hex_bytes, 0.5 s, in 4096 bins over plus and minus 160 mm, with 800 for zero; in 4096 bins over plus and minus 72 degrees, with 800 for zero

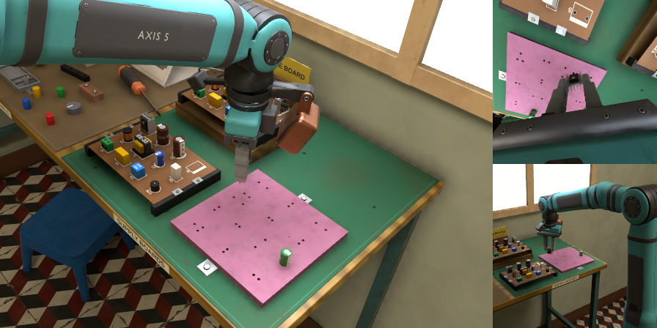R 30 498 608, 0 100 -1, 18 0 98, 26. Camera 561, 4 63 77, 100 -7 0

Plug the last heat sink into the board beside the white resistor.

B7E8A784A7F5801AEEFFF
